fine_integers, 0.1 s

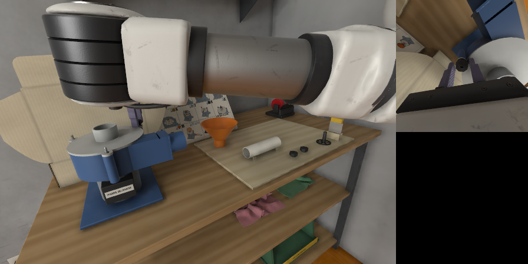R 764 256 203, 0 0 -100, -89 46 0, 34. Base. Camera 186 326 362, 84 -40 -36, -46 -88 -9
76354,25609,20292,16382,-26767,-34,3398,0,0,0

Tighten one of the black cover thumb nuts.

76358,25609,20299,21980,-22393,-21,3397,-13,-14,-1
